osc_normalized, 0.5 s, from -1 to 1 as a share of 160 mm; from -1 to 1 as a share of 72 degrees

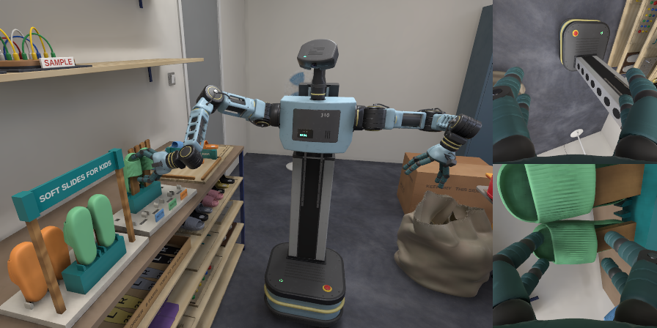R 499 -622 188, -4 -96 -27, 20 26 -95, 68, tips 19 -42 131, 19 41 131, -19 42 131, -19 -42 131. L 243 413 138, -13 -37 -92, 6 -93 36, 112, tips 19 66 131, 19 -66 131, -19 -66 131, -19 66 131. Base. Camera 1381 15 594, -90 -23 -37, -24 97 -2

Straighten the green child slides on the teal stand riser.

[-0.001, -0.019, -0.005, 0.000, 0.000, 0.000, 0.03, 0.000, 0.064, 0.000, 0.000, -0.057, 0.000, 0.000, -0.059, 0.000, 0.000, 0.057, 0.000, 0.000, 0.000, 0.000, 0.000, 0.000, 0.000, -1.00, 0.000, 0.000, 0.000, 0.000, 0.000, 0.000, 0.000, 0.000, 0.000, 0.000, 0.000, 0.000, 0.000, 0.000, 0.000]
